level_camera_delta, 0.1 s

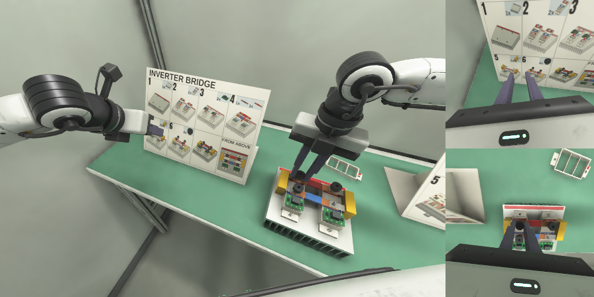R 213 364 245, 0 100 0, 86 0 -51, 23. L -213 323 371, 9 77 64, 99 0 -14, 32. Base. Camera 472, 0 73 68, 100 0 0

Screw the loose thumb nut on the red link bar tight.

R500500501500551500490 L500500500 B500500500
